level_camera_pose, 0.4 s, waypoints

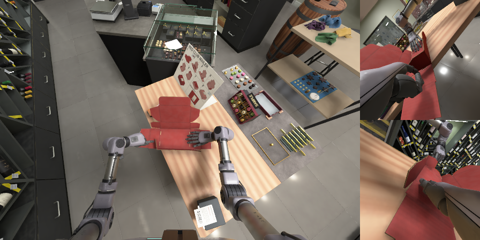R 151 872 209, -10 99 2, -99 -11 5, 30, tips 55 104 74, 30 143 97, 5 154 100, -20 145 97, -44 122 85. L -249 821 195, 5 98 20, -96 10 -27, 0, tips 32 -78 95, 26 -110 121, 5 -40 64, -11 -38 59, -27 -36 54. Base. Head 0 66. Camera 1729, 0 91 41, 100 0 0
R538718302490599502401489505030t500500500i500500500m500500500r500500500l500500500 L438705299505598520404510473000t500500500i500500500m500500500r500500500l500500500 B500500500 E500500

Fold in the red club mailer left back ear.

R539721301498600500400498506015i500499501m500471523r500499501l500499500 L430706305504600505406505466000t501500500
